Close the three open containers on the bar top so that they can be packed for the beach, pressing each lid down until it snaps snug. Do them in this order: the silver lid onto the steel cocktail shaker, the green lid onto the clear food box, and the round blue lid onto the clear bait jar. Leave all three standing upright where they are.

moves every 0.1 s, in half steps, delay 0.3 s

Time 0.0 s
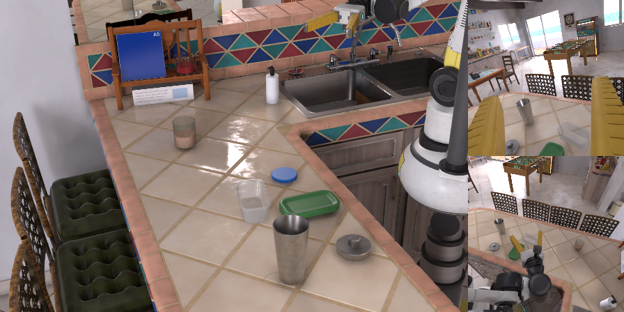C529 R561635680439509421421502561111e663581657

hold
R500506500
R500520500e500518500
R500536500e500536500
R500546500e500544500
R500548500e498542504
R500546500e498540502
R500536500e502540496
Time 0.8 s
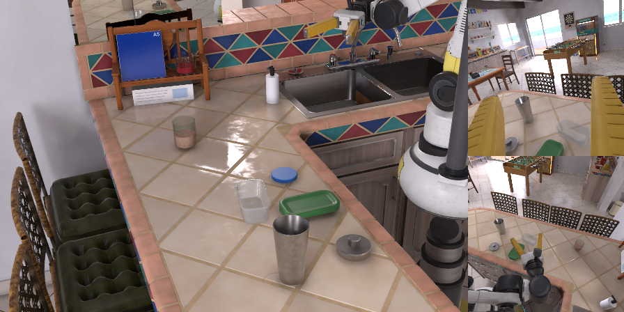C529 R561642680439509421421502561111e662587658

R500520500e507536490
hold
hold
hold
hold
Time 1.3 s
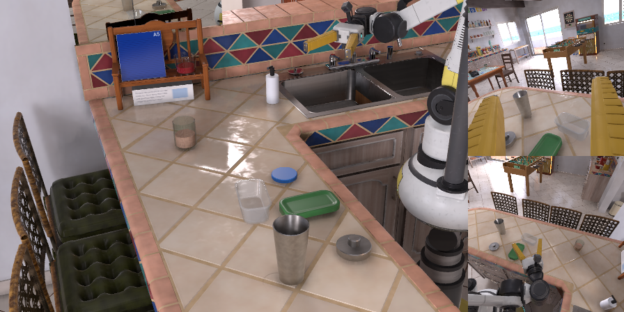C529 R561650680439509421421502561111e663597657

R500502496502500500500
R501512482510494501500
R504524466518486501500
R505540444530480504500
R506552428538474506500
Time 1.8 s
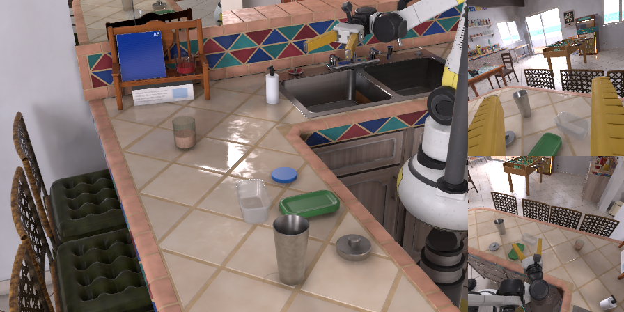C529 R561651678441511420420500560111e664596657

R509560412543468511500
R510566406545464513500
R512568403545462515500
R512568405543460517500
R512566405541460518500
